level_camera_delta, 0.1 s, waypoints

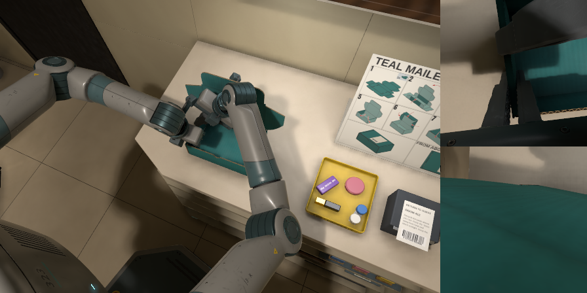R -142 849 516, -52 82 24, 75 57 -34, 0. L -168 906 475, 8 97 24, 91 3 -41, 10. Base. Camera 934, -8 89 44, 100 9 0

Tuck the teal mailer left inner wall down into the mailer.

R500516499500500500501 L499502502501499502498 B500500500
